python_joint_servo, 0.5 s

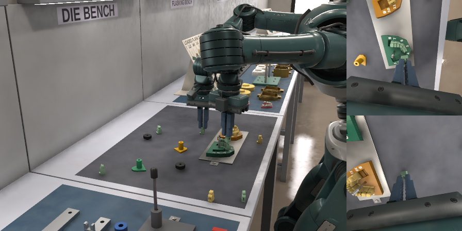R joints 98 8 -121 88 -80 60 -17, 442 -3 895, 0 0 -100, 100 4 0, 7. L joints 96 46 -111 131 82 -75 155, 320 154 942, 0 0 -100, -94 35 0, 5. Torso joints 441. Base. Camera 100 1180 1355, 34 -88 -33, -93 -36 -1
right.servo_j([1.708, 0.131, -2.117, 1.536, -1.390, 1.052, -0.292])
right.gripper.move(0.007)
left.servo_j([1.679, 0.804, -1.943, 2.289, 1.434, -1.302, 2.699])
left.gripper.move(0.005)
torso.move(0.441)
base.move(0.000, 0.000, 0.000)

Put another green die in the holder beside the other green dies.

right.gripper.move(0.000)
left.servo_j([1.637, 0.792, -1.964, 2.271, 1.382, -1.279, 2.715])
left.gripper.move(0.000)
